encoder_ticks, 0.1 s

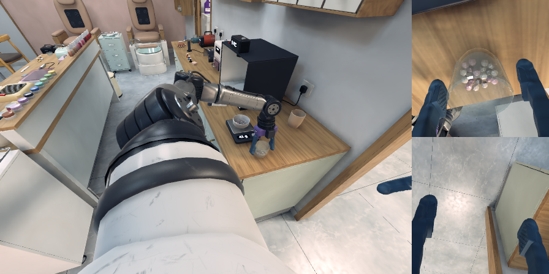R joints 102 3 -78 94 -77 101 -86, 372 58 356, 0 0 -100, 0 100 0, 100. L joints 37 70 -54 87 87 -72 -80, 441 466 39, 0 -21 -98, 100 0 0, 85. Torso joints 290. Camera 62 79 583, 20 69 -70, 96 -27 0
3207,2079,1156,3116,1171,3197,1066,100,2469,2843,1438,3039,3034,1225,1138,85,290

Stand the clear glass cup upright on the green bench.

3207,2079,1156,3117,1171,3197,1066,100,2471,2846,1440,3043,3035,1221,1140,85,290
